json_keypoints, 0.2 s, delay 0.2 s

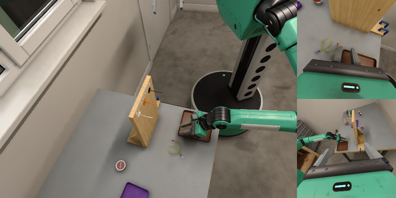R 454 -3 432, 32 83 -45, 90 -42 -14, 110. L 539 409 67, 69 -29 -67, -40 -92 0, 26. Camera 673 774 945, -2 -56 -83, -96 26 -15
{"right": {"points": [414.9, -103.2, 486.3, 395.4, 24.2, 441.5, 511.9, -30.6, 423.5]}, "left": {"points": [456.7, 444.7, 146.9, 529.8, 388.4, 66.9, 548.0, 430.4, 67.0]}}

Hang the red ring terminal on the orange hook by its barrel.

{"right": {"points": [415.1, -103.2, 485.9, 395.6, 24.3, 441.4, 512.1, -30.5, 423.4]}, "left": {"points": [504.9, 457.9, 118.5, 577.6, 401.1, 38.4, 596.1, 443.0, 38.6]}}
